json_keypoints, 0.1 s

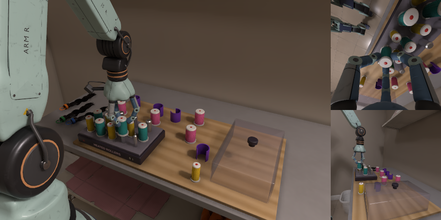R 338 1 150, 0 1 -100, 99 -14 0, 25, tips 0 -21 146, 18 10 146, -18 11 146. Base. Camera -234 -344 578, 81 27 -51, 32 -95 0
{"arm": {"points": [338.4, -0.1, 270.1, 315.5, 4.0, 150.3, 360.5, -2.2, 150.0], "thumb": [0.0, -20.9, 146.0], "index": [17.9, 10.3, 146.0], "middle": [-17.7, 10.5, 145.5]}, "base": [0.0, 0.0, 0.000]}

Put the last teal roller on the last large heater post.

{"arm": {"points": [339.1, 0.5, 248.5, 323.6, 3.6, 128.5, 353.8, -0.6, 128.4], "thumb": [0.0, -11.7, 142.1], "index": [5.9, 2.7, 140.1], "middle": [-6.8, 3.9, 140.2]}}
